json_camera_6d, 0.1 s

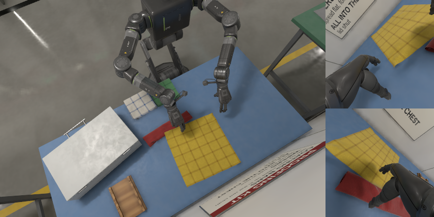R 97 83 1147, 5 35 94, 47 82 -33, 96, tips 15 -10 124, 24 104 125, 7 103 125, -10 40 66, -22 39 60. L 358 -34 1177, 6 35 94, -29 -89 35, 96, tips 15 10 124, 24 -103 125, 7 -103 126, -10 -40 66, -21 -39 60. Base. Camera 2019, -6 -38 -92
{"right": {"position": [0.097, 0.083, 1.147], "rotation": [0.881, -0.457, 0.125, 0.472, 0.819, -0.327], "gripper": 0.096, "thumb": [0.015, -0.010, 0.124], "index": [0.024, 0.104, 0.125], "middle": [0.007, 0.103, 0.125], "ring": [-0.010, 0.040, 0.066], "little": [-0.022, 0.039, 0.060]}, "left": {"position": [0.358, -0.034, 1.177], "rotation": [-0.957, 0.288, -0.048, -0.286, -0.892, 0.351], "gripper": 0.096, "thumb": [0.015, 0.010, 0.124], "index": [0.024, -0.103, 0.125], "middle": [0.007, -0.103, 0.126], "ring": [-0.010, -0.040, 0.066], "little": [-0.021, -0.039, 0.060]}, "base": [0.000, 0.000, 0.000]}

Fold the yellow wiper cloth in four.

{"right": {"position": [0.097, 0.084, 1.147], "rotation": [0.881, -0.457, 0.125, 0.471, 0.819, -0.327], "gripper": 0.096, "thumb": [0.015, -0.010, 0.124], "index": [0.024, 0.104, 0.125], "middle": [0.006, 0.104, 0.125], "ring": [-0.010, 0.040, 0.066], "little": [-0.021, 0.039, 0.059]}, "left": {"position": [0.358, -0.034, 1.176], "rotation": [-0.956, 0.288, -0.049, -0.286, -0.892, 0.351], "gripper": 0.096, "thumb": [0.015, 0.010, 0.124], "index": [0.024, -0.103, 0.125], "middle": [0.007, -0.103, 0.126], "ring": [-0.010, -0.040, 0.066], "little": [-0.021, -0.039, 0.060]}, "base": [0.025, -0.042, -0.001]}
